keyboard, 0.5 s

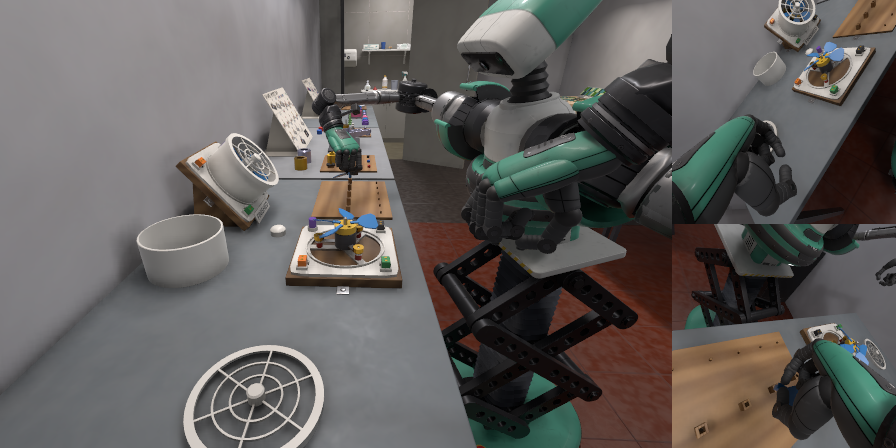R 34 301 947, 0 100 1, 56 1 -83, 0, tips 17 35 106, 19 54 108, 6 44 64, -10 42 57, -22 41 52. L 183 189 320, 0 100 0, 87 0 -49, 4, tips 17 -33 106, 18 -60 108, 7 -43 74, -10 -40 66, -21 -39 60. Camera 1237, -1 43 90, 100 1 0

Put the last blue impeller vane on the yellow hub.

R> a2 r11 s111 q28 j1
